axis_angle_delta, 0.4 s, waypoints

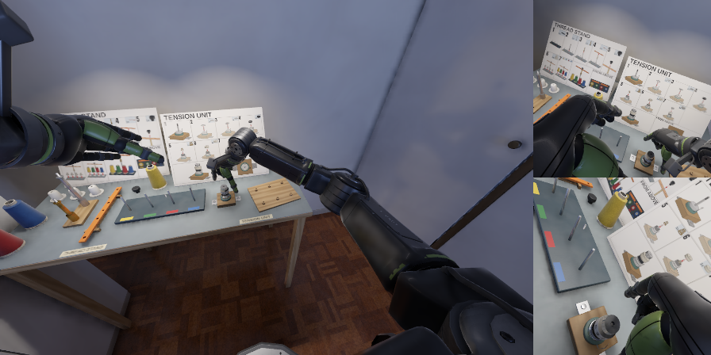R 623 -32 89, -1 0 -100, 82 57 -1, 70, tips 15 -12 123, 15 102 125, 6 43 74, -10 40 66, -21 39 59. L 464 104 349, 35 -66 -66, -87 -50 4, 96, tips 15 12 123, 21 -106 124, 4 -106 125, -13 -107 122, -28 -104 102. Camera 105 -26 523, 73 -24 -63, -31 -95 0

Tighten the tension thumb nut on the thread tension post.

right position: 0.0 0.2 -0.5; gripper: 6.3; thumb: 0.0 1.0 0.2; index: 0.0 -0.5 0.1; middle: -0.1 0.0 0.0; little: 0.0 0.0 0.0
left position: 0.0 0.0 0.0
